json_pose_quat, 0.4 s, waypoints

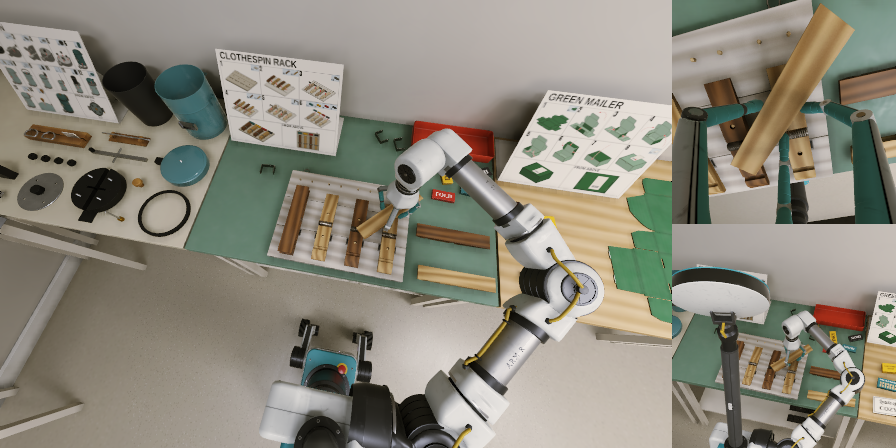R 615 -108 895, 1 0 -100, -69 -72 -1, 53, tips 0 -38 199, 26 16 199, -26 15 199. Base. Camera 281 3 1634, 35 7 -93, 18 -98 -1
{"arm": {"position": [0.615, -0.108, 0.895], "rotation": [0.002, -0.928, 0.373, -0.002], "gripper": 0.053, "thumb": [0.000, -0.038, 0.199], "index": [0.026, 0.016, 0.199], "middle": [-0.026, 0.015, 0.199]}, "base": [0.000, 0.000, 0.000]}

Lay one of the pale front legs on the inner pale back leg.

{"arm": {"position": [0.577, 0.024, 0.895], "rotation": [0.005, -0.993, 0.120, 0.000], "gripper": 0.038, "thumb": [0.000, -0.028, 0.197], "index": [0.025, 0.008, 0.198], "middle": [-0.027, 0.010, 0.199]}}
